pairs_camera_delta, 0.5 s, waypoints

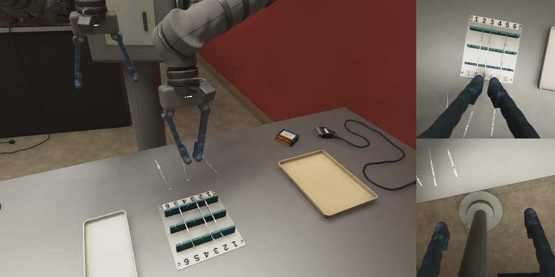R -263 -154 693, -2 81 59, -94 18 -28, 124. L -37 39 595, 8 93 37, -93 20 -31, 8. Camera 1386, 2 -81 -58

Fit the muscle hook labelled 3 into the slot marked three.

done
